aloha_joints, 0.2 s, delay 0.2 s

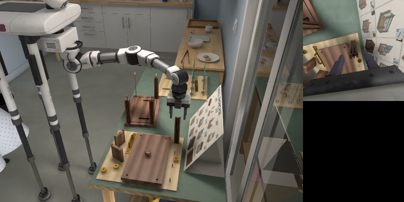R joints -11 99 95 57 80 91 44, 874 -197 186, 0 0 -100, 100 1 0, 58. Torso joints 648. Base. Camera 963 -1249 965, -18 82 -55, 98 20 -1
[-0.198, 1.721, 1.656, 0.998, 1.402, 1.580, 0.769, 0.52, 0.648, 0.000, 0.000, 0.000]

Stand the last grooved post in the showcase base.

[-0.204, 1.672, 1.682, 1.017, 1.429, 1.527, 0.760, 0.52, 0.648, 0.000, 0.000, 0.000]
